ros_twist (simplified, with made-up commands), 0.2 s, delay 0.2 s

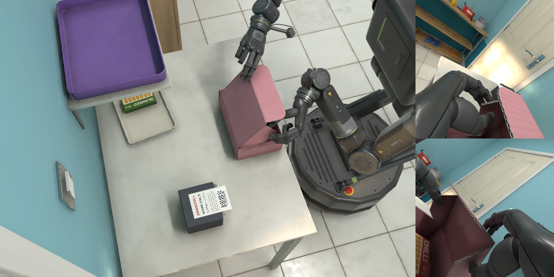R 523 -89 175, 57 50 -65, 21 68 70, 61, tips 17 11 124, 24 87 126, 7 86 125, -10 40 66, -21 39 60. L 495 111 135, 97 10 -21, 11 -99 5, 15, tips 16 -32 124, 24 -62 126, 7 -62 125, -10 -42 57, -22 -41 52. Base. Camera 809 612 1249, -10 -43 -90, -97 25 -2

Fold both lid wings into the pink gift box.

right_twist: {linear: {x: -0.008, y: -0.001, z: -0.001}, angular: {x: -0.07, y: 0.10, z: 0.00}}
right_gripper: {position: 0.062}
right_thumb: {thumb_x: -0.003, thumb_y: -0.006, thumb_z: 0.000}
right_index: {index_x: 0.000, index_y: 0.000, index_z: 0.000}
right_middle: {middle_x: 0.000, middle_y: 0.000, middle_z: 0.000}
right_ring: {ring_x: 0.000, ring_y: 0.000, ring_z: 0.000}
right_little: {little_x: 0.000, little_y: 0.000, little_z: 0.000}
left_twist: {linear: {x: -0.005, y: 0.100, z: 0.032}, angular: {x: 0.13, y: 0.40, z: -1.16}}
left_gripper: {position: 0.032}
left_thumb: {thumb_x: 0.000, thumb_y: 0.000, thumb_z: 0.000}
left_index: {index_x: 0.000, index_y: 0.000, index_z: 0.000}
left_middle: {middle_x: 0.002, middle_y: 0.006, middle_z: 0.000}
left_ring: {ring_x: 0.000, ring_y: -0.001, ring_z: 0.006}
left_little: {little_x: 0.000, little_y: 0.000, little_z: 0.000}
cmd_vel: {linear: {x: 0.000, y: 0.000}, angular: {z: 0.00}}
